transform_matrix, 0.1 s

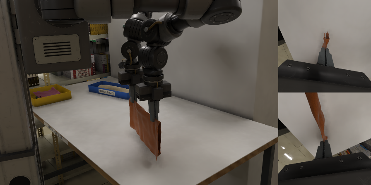R 335 -123 158, 0 0 -100, 100 1 0, 2. L 332 97 157, 0 0 -100, 100 1 0, 2. Base. Camera 22 -938 514, 29 91 -29, 95 -32 -4
right matrix: -0.009 1.000 -0.001 0.335 1.000 0.009 0.002 -0.123 0.002 -0.001 -1.000 0.158; gripper: 0.002
left matrix: -0.012 1.000 -0.002 0.332 1.000 0.012 0.001 0.097 0.001 -0.002 -1.000 0.157; gripper: 0.002
base: 0.000 0.000 0.000

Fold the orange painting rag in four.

right matrix: -0.070 0.998 -0.002 0.338 0.998 0.070 0.002 -0.123 0.002 -0.002 -1.000 0.156; gripper: 0.000
left matrix: -0.065 0.998 -0.002 0.322 0.998 0.065 0.001 0.096 0.001 -0.002 -1.000 0.155; gripper: 0.000
